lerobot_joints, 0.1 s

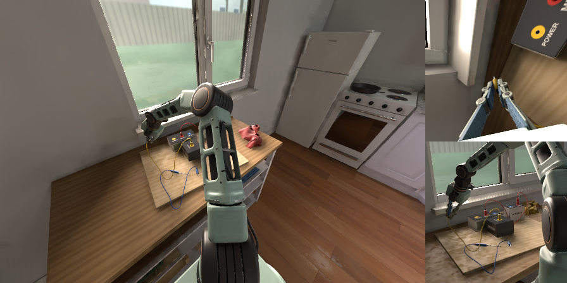R joints 39 50 46 83 -48 27 -98, 757 -78 116, 59 8 -80, -69 -47 -55, 12. Torso joints 310. Base. Camera -15 79 639, 60 -51 -62, -65 -76 0
{"j1.pos": 38.9, "j2.pos": 50.4, "j3.pos": 46.4, "j4.pos": 83.3, "j5.pos": -47.7, "j6.pos": 26.9, "j7.pos": -97.9, "grip.pos": 8, "t1.pos": 310.5, "forward.pos": 0.0, "left.pos": 0.0, "turn_left.pos": 0.0}

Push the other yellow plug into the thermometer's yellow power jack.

{"j1.pos": 42.1, "j2.pos": 50.7, "j3.pos": 48.8, "j4.pos": 82.7, "j5.pos": -42.8, "j6.pos": 28.4, "j7.pos": -95.2, "grip.pos": 0, "t1.pos": 310.5, "forward.pos": -0.1, "left.pos": 0.0, "turn_left.pos": 0.0}
